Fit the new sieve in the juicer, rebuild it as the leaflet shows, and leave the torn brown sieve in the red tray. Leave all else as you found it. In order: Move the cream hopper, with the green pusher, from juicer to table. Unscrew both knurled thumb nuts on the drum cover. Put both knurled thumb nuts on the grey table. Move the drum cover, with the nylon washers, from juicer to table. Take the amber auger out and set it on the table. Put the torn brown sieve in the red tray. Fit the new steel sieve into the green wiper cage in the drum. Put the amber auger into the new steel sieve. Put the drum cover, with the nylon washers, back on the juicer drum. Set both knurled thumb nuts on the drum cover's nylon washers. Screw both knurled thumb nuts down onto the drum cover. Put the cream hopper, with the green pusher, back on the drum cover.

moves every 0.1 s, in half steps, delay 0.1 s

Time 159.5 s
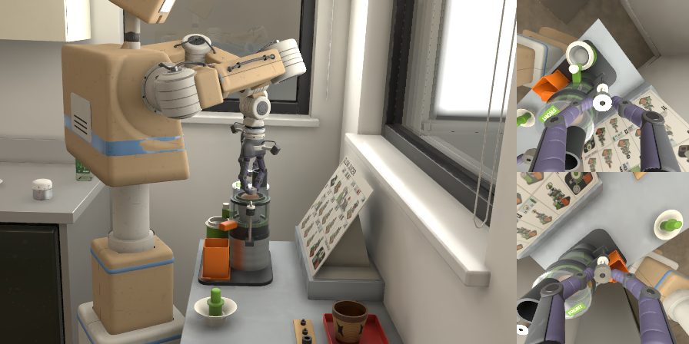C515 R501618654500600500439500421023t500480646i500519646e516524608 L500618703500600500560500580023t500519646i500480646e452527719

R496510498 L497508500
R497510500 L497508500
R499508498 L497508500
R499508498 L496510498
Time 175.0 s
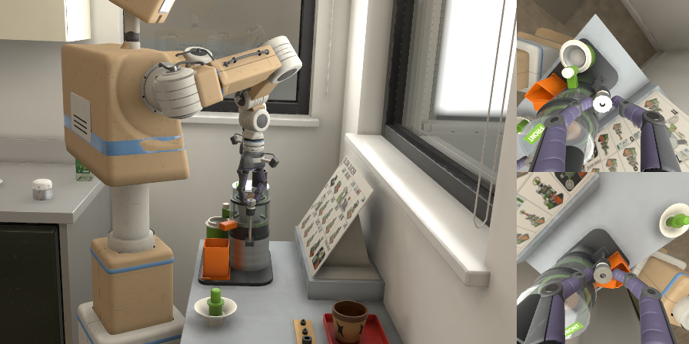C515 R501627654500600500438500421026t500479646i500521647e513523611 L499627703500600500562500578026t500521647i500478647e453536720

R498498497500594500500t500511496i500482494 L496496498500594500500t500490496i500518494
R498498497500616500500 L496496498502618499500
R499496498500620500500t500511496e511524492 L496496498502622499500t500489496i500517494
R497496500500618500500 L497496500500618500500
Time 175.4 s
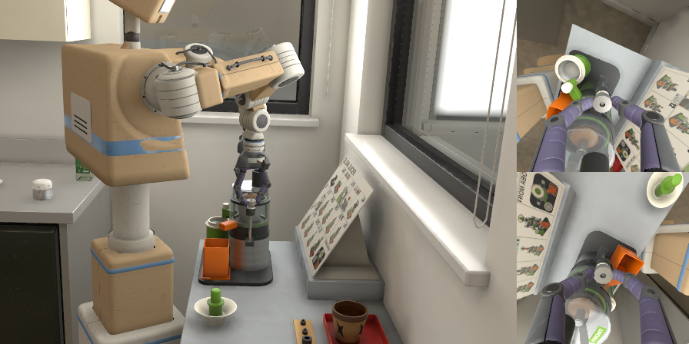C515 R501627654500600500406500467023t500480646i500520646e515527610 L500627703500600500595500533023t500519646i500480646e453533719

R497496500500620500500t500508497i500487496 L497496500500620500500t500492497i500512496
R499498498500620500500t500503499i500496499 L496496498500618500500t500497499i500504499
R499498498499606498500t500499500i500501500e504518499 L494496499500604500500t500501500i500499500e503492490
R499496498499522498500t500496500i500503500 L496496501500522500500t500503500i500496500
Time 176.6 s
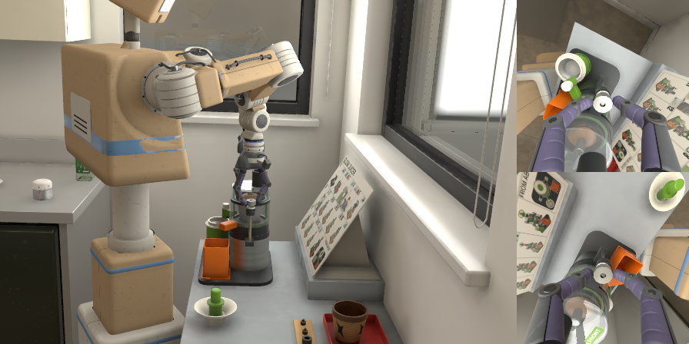C515 R501627654500600499418500442027t500478646i500522647e514525611 L499627703500600499582500557027t500522646i500478647e453536720

R498500497500476500500t500503499i500493498 L498498497500476500500t500496499i500507498
R499496498t500507498i500488496 Lt500492497i500512496
Rt500510496i500482494 Lt500489496i500517493
Ri500483494
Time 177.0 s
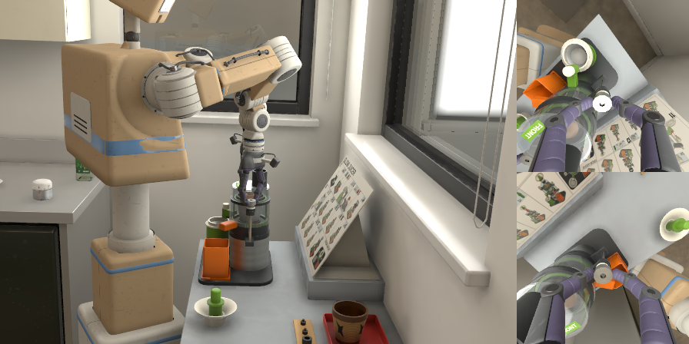C515 R501627654500600500440500420024t500480646i500520647e513523612 L499627703500600500560501580024t500520646i500479647e453537720

Rt500511496i500483494 Lt500490497i500517494
R499496498500508500500 L497496500502508499500
R497496500500550500500 L497496500502550499500
R497498500502594499500 L497496500500594500500
R499496498502616499500e513524491 L498496497500616500500
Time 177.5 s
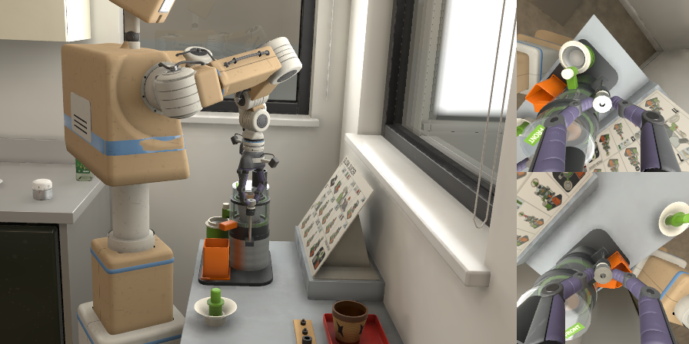C515 R501627654500600499428500430023t500480646i500520647e514524611 L499627703500600500572500570023t500519646i500480646e453536720

R499496498500622500500 L496496498500620500500
R497498500500618500500 L497496500500618500500
R500496500500618500500t500508498i500487496 L497496500500618500500t500492497i500512496
R499496498500620500500t500503499i500495499e507522495 L496496498500620500500t500497499i500504499
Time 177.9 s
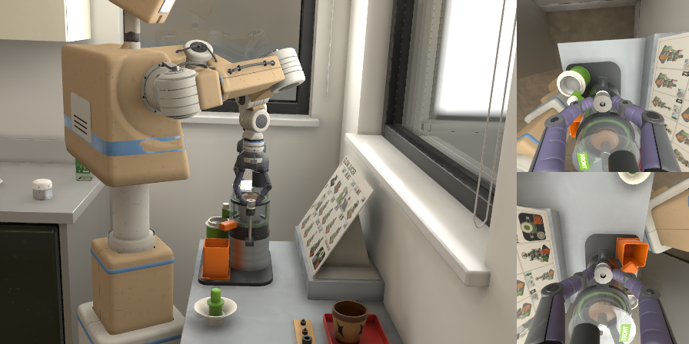C515 R501627654500600500401500510023t500480646i500520647e516530610 L500627703500600500599500490023t500519646i500480646e453531718

R499498498500604500500t500499500i500501500 L494496499500604500500t500501500i500499500e503496493
R500498500500520500500t500497500i500503500 L496496501500520500500t500503500i500497500
R500498500499432498500t500495500i500504500 L496498501500430500500t500504500i500495500
R499496498500390497500 L497498500500388500500
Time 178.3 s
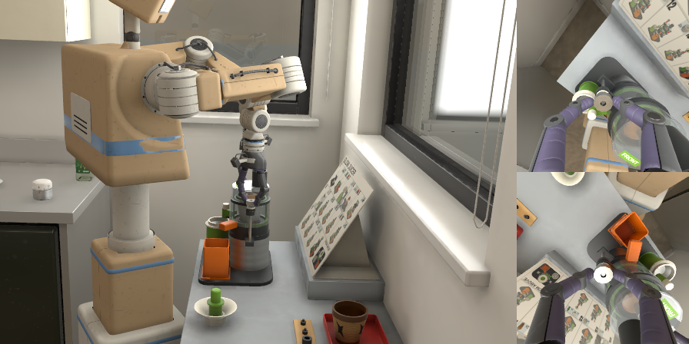C515 R501627654499600500423499564027t500479646i500522647e517533609 L500627703500600500577500436027t500522646i500479646e453529717

R496496498500380500500 L496498498500380500500i500498500
R496498498500380500500e489472508 L496498498500382500500t500501500
R496498498500382500500t500505500i500493499 L498498497500382500500t500495500i500505500
R498496497500380500500 L496498498500382500500e500512497
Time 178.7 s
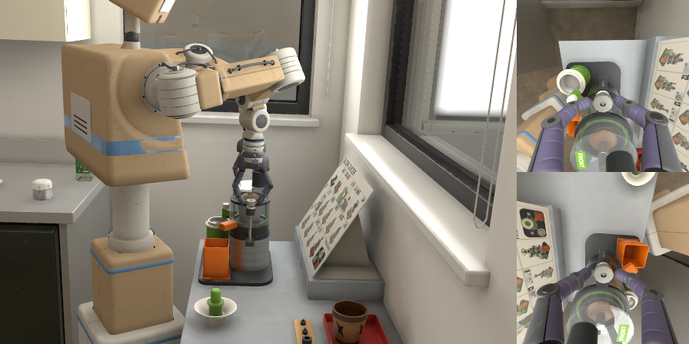C515 R501627654500600500401500484034t500475646i500525647e515528610 L500627703500600500599500516033t500525646i500475647e453535720

R499496498500390500500t500505500 L497498500501390502500t500495500i500505500
R499498498500430500500t500501500i500499500 L497496500500428500500t500499500i500502500
R499498498500484500500t500504499i500492498 L498498497500484500500t500496499i500507498
R499498498500544500500t500508497i500486495 L497498500500546500500t500492497i500512496
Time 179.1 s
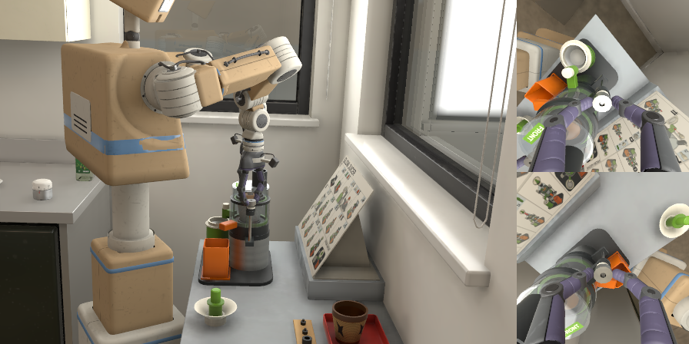C515 R501627654500600500438500421026t500479646i500521647e513523612 L499627703500600500561500579026t500521646i500478647e453537720

R499498498500594500500t500511496i500482493 L499496498502594499500t500488496i500517494
R499498498502616499500e511524492 L498496497502614499500t500490496
R499496498502620499500 L496496498500620500500t500489496i500517494
R497496500500620500500 L496496498500620500500
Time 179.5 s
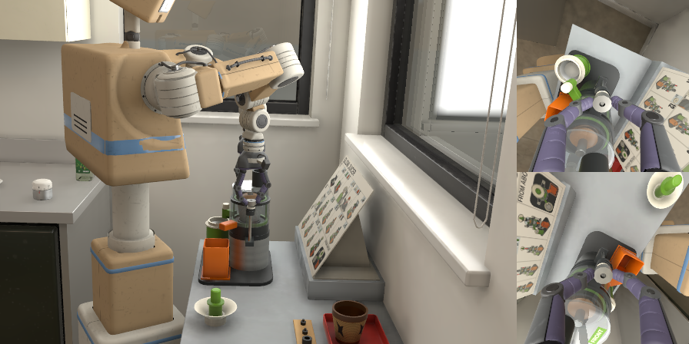C515 R501627654500600500406500467023t500481646i500520646e515527610 L500627703500600500594500534023t500519646i500480646e453535719

R499498498500620500500t500508498i500487496 L497496500500620500500t500491497i500512496
R499496498500620500500t500503499i500495499e508524494 L497496500500620500500t500497499i500504499
R500496500500602500500t500499500i500501500 L496496498500602500500t500501500i500499500
R500498500500518500500t500497500i500503500 L496496498500518500500t500503500i500496500
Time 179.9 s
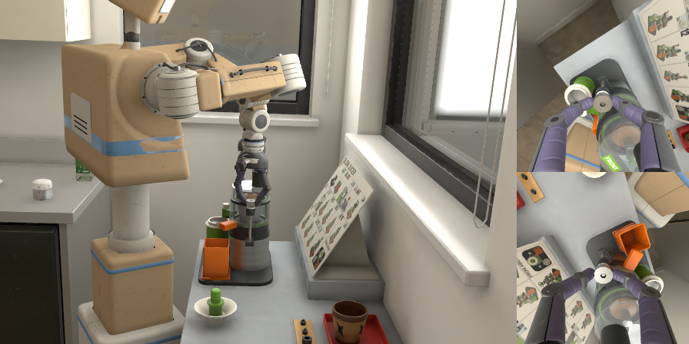C515 R501627653500600500415500553024t500480646i500521647e517533609 L500627703500600500585500447023t500520646i500480646e453529717

R499498498500430500500t500495500i500504500 L497496500500430500500t500504500i500495500
R496498498502388499500t500496500e492472506 L496498501500388500500
R496498498500380500500 L497498500500380500500t500503500
R496496498500382500500 L496498498500382500500
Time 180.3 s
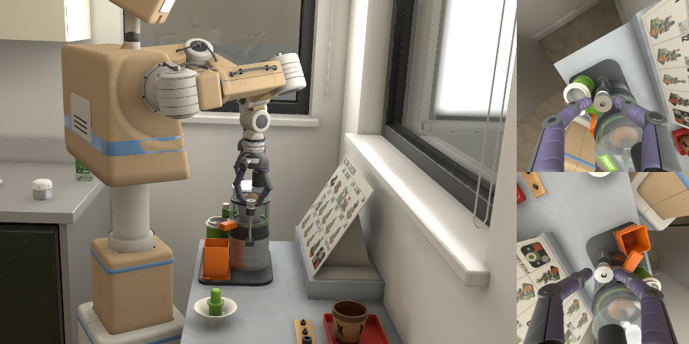C515 R501627654500600500404500528032t500475646i500525647e517531609 L500627703500600500596500472032t500525646i500476647e453531718

R499496498500382500500t500505500i500494499 L496498498500382500500t500494500i500505500
R499496498500380500500 L496498498500380500500t500494500e500518500
R496498498500388500500t500505500i500494500 L497498500500388500500t500494500i500505500
R499498498502432499500t500500501i500499500 L497496500503432500500t500499500i500502500
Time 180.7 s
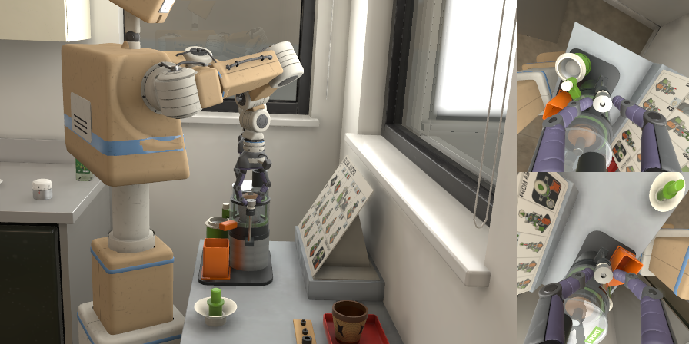C515 R501627654500600500425499434027t500479646i500522647e514524612 L500627703500600499575500566027t500521647i500478647e453537721

R499498498500482500500t500504499i500493498 L498498497501484502500t500496498i500507498
R499498498500546500500t500508497i500488496 L499496498500546500500t500491497i500512496
R498498497500596500500t500511496i500484494 L499496498499594498500t500488496i500517494
R499496498502616499500t500510496i500484494e512522489 L496496498500616500500
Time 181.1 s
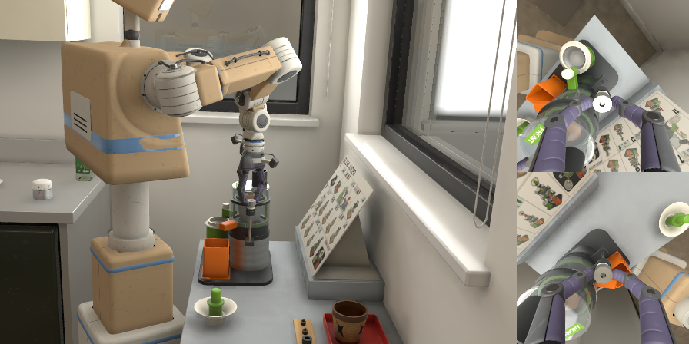C515 R501627654500600500421500438024t500480646i500520647e515526611 L500627703500600500579500562023t500519646i500479647e453536720

R499496498500618500500t500511496i500483494 L496496498500618500500t500489496i500517494
R499496498500622500500 L496496498500622500500
R499496498500618500500t500508498i500487496 L496496498500618500500t500491497i500512496e504472485
R497496500500620500500t500502499i500495499 L496496498500620500500t500497499i500504499
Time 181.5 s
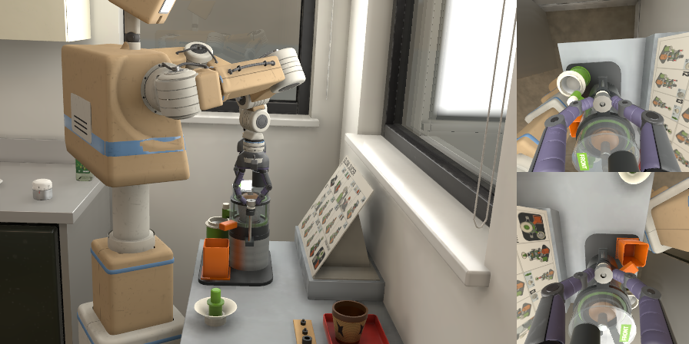C515 R501627654500600500402500521023t500481646i500520647e517532609 L500627703500600500598500479023t500519646i500480646e453531718

R497498500500606500500t500499500i500501500 L494496499500606500500t500501500i500499500e503490490
R499498498500522500500t500497500i500503500 L496498501500522500500t500503500i500497500
R499496498499430498500t500496500i500504500e491482509 L496498501499430498500t500504500i500495500
R497496500499388498500 L497498500500388500500
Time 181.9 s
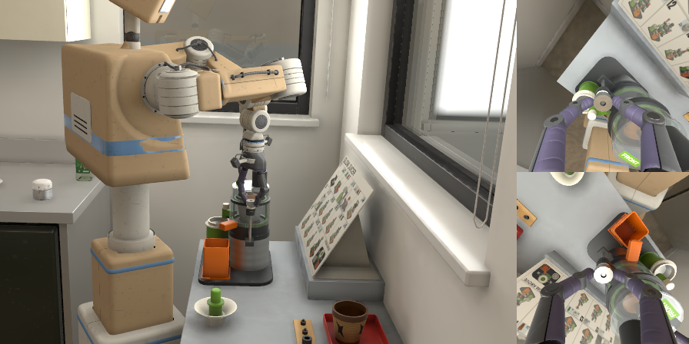C515 R501627654499600500418500558028t500478646i500523647e517533609 L500627703500600500582500442028t500523646i500478647e453531718

R497498500500380500500 L496498498500380500500t500503500
R496498498501380502500t500499500e490474507 L496498498500380500500i500499500e500522503
R498498497500380500500t500505500i500494500 L497496500500380500500t500494500i500505500
R499496498500380500500t500505500 L498496497501380502500t500494500e505516497
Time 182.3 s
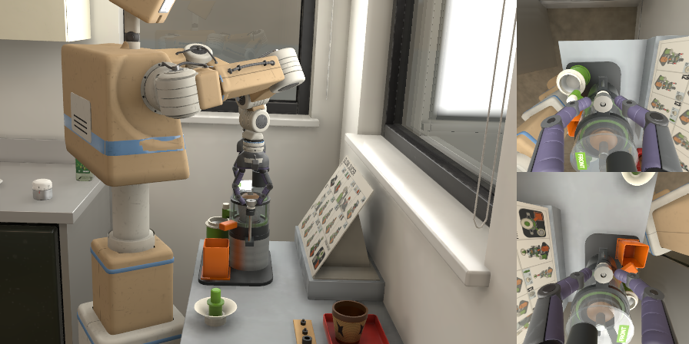C515 R501627654500600500404500473033t500476646i500525647e515527611 L500627703500600500596500527034t500526646i500475647e453535720

R497496500500388500500t500505500i500494500 L496498498501388502500t500494500i500505500
R499496498502430499500t500501500i500497499 L496498498500430500500t500498500i500501500e502506499
R498498497500482500500t500505498i500491497 L497498500500482500500t500495498i500507498
R498498497500546500500t500509497i500485495 L499496498500546500500t500491496i500513495
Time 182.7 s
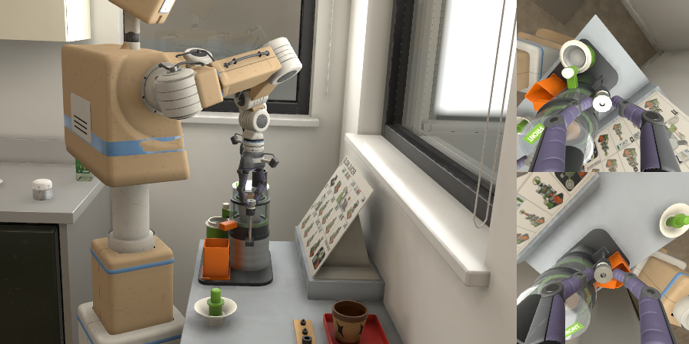C515 R501627654500600500438500421026t500479646i500522647e513524611 L499627703500600500562500579026t500520647i500478647e453537720

R499498498500594500500t500511496i500483494e511520495 L498496497502594499500t500488495i500517493
R499498498500614500500 L498496497502614499500t500490496i500517494
R499498498500620500500t500511496i500483494 L496496498500620500500t500489496
R499498498502620499500 L496496498500620500500
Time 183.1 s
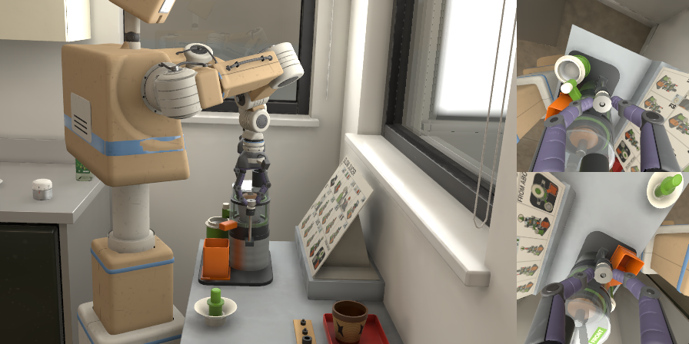C515 R501627654500600500406500467023t500481646i500520647e515527610 L500627703500600500594500533023t500519646i500480646e453533719

R499496498502620499500t500508497i500487495e507522495 L496496498500620500500t500491497i500512496
R499496498500620500500t500503499i500495499 L496496498500620500500t500497499i500504499
R499498498500604500500t500499500i500501500 L496496498500604500500t500501500i500499500e503496493
R499498498500520500500t500496500i500503500 L494496499500520500500t500503500i500496500
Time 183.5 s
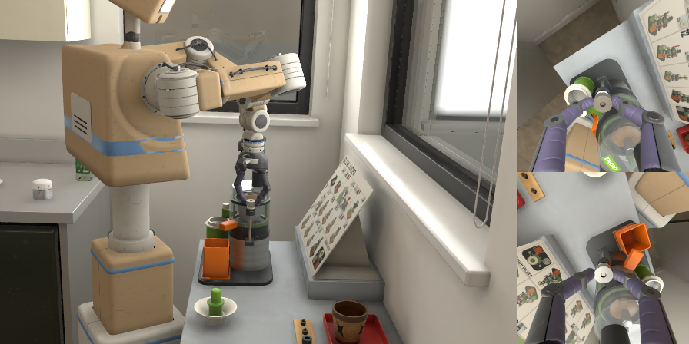C515 R501627654500600500421500561024t500480646i500521647e518534609 L500627703500600500579500439024t500521646i500480646e454528717

R499498498500430500500t500495500i500504500 L496498501500430500500t500503500i500495500
R497496500500390500500 L497498500500390500500i500497500
R497496500500380500500e490472507 L497498500500380500500
R496498498500378500500t500499500 L497496500500378500500t500502500
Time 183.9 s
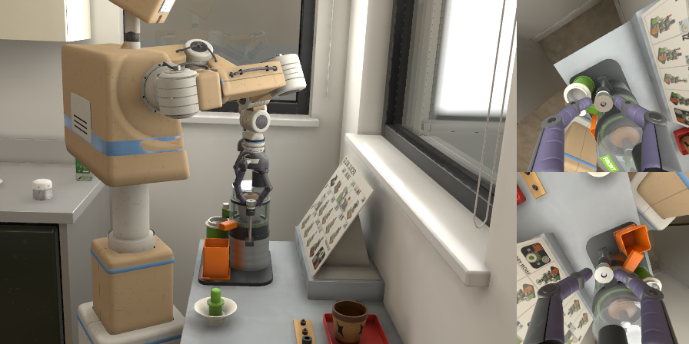C515 R501627654500600500401500517033t500475646i500525647e516530610 L500627703500600500599500483032t500524646i500476646e453533719

R496498498500380500500t500504500i500494499 L496496498500380500500t500494500i500504500e501518502
R499496498502380499500 L496498498500380500500t500494500
R499496498500388500500t500504500i500494499 L499498498500388500500t500494500i500504500e503508498
R499498498500432500500t500504500i500499500 L496498498500432500500t500498499i500501500
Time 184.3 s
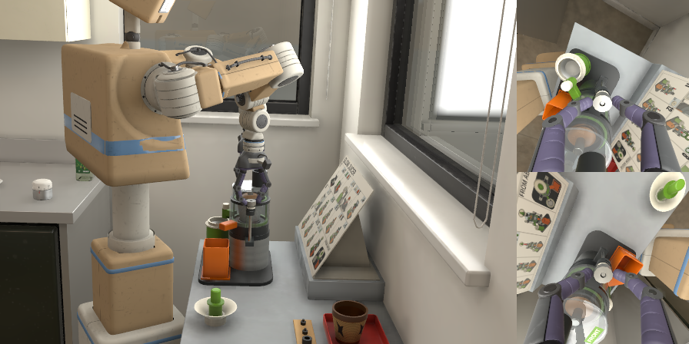C515 R501627654500600500419500442027t500478646i500522647e514526611 L500627703500600500581500558026t500521647i500478646e453536720

Rt500502499i500496499 Lt500495498i500508498
R498498497500496500500t500506498i500489497 L496498498500496500500t500491496i500513495
Rt500509497i500483494 Lt500494498i500509497
Rt500509497 Lt500495498i500506498
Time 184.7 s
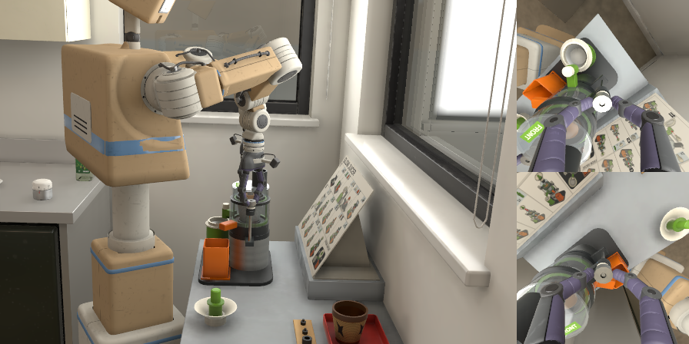C515 R501627654500600500440500420024t500480646i500521647e513524611 L499627703500600500560500580023t500519646i500479646e453536720

Rt500511496i500483494
R499496498500508500500i500484494 L499496498500508500500
R499496498500550500500 L499496498500550500500
R499496498502596499500e510516493 L499496498500594500500
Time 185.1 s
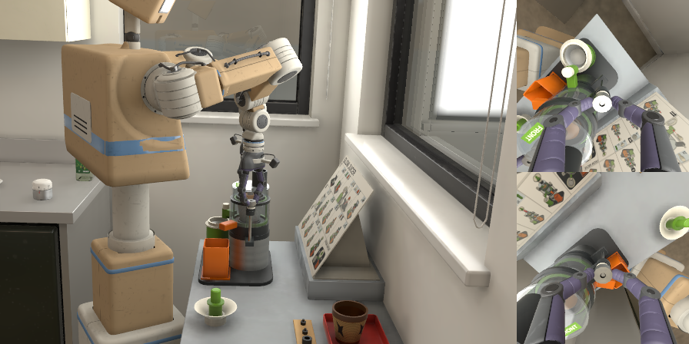C515 R501627654500600500435499424023t500480645i500520646e513524611 L500627703500600500565500576024t500519646i500479646e453536720

R499496498502616499500 L498496497500616500500
R499496498500620500500 L496496498502622499500i500508498
R499498498500622500500 L496496498500622500500t500493498i500510497
R499496498500620500500t500508498i500487496 L496496498500620500500t500494499i500508498
